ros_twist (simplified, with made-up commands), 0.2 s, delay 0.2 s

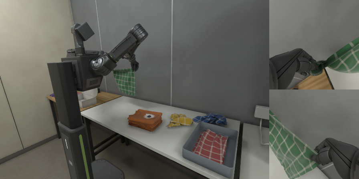R 507 -115 413, 7 15 -99, 99 14 9, 0, tips 14 38 104, 18 45 106, 4 39 106, -11 39 102, -23 40 92. L 540 237 412, 9 0 -100, -99 -5 -9, 0, tips 14 -41 104, 18 -48 107, 2 -39 106, -11 -38 102, -23 -40 91. Base. Camera -468 -900 547, 75 61 -25, 61 -79 -6

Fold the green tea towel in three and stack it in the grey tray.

right_twist: {linear: {x: -0.003, y: 0.000, z: -0.021}, angular: {x: 0.00, y: 0.00, z: 0.00}}
right_gripper: {position: 0.000}
right_thumb: {thumb_x: 0.000, thumb_y: 0.000, thumb_z: 0.000}
right_index: {index_x: 0.000, index_y: 0.000, index_z: 0.000}
right_middle: {middle_x: 0.000, middle_y: 0.000, middle_z: 0.000}
right_ring: {ring_x: 0.000, ring_y: 0.000, ring_z: 0.000}
right_little: {little_x: 0.000, little_y: 0.000, little_z: 0.000}
left_twist: {linear: {x: -0.003, y: -0.005, z: -0.021}, angular: {x: -0.33, y: -0.05, z: 0.13}}
left_gripper: {position: 0.000}
left_thumb: {thumb_x: 0.000, thumb_y: 0.000, thumb_z: 0.000}
left_index: {index_x: 0.000, index_y: 0.000, index_z: 0.000}
left_middle: {middle_x: 0.000, middle_y: 0.000, middle_z: 0.000}
left_ring: {ring_x: 0.000, ring_y: 0.000, ring_z: 0.000}
left_little: {little_x: 0.000, little_y: 0.000, little_z: 0.000}
cmd_vel: {linear: {x: 0.000, y: 0.000}, angular: {z: 0.00}}
